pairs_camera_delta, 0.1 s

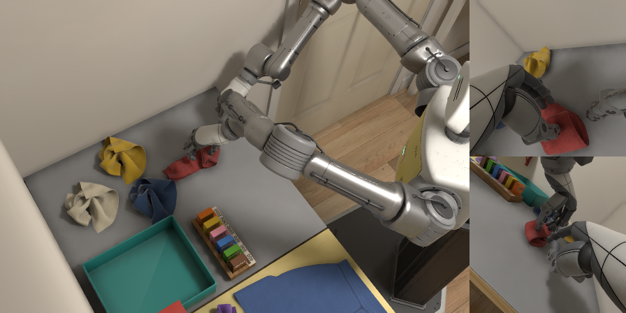R -27 -112 1799, -28 70 66, -61 40 -68, 0, tips 27 86 101, 32 119 131, 5 44 71, -10 41 63. L -101 -18 1721, -18 52 83, 98 6 17, 36, tips 14 -25 134, 25 -76 135, 7 -77 135, -12 -77 132. Base. Camera 1504, 6 -52 -85

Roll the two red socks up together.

R: position x=+0 y=+0 z=+0 thumb thumb_x=+0 thumb_y=+0 thumb_z=+1 index index_x=+0 index_y=+0 index_z=+0 middle middle_x=+0 middle_y=+0 middle_z=+0 ring ring_x=+0 ring_y=+0 ring_z=+0 | L: position x=+2 y=-4 z=-5 rotation rx=+0.4 ry=+2.9 rz=-1.7 grip=+1 thumb thumb_x=+0 thumb_y=+0 thumb_z=+0 index index_x=+0 index_y=-1 index_z=+0 middle middle_x=+0 middle_y=-1 middle_z=+0 ring ring_x=+0 ring_y=-1 ring_z=-1 | base forward=+0 left=+0 turn_left=+0.0
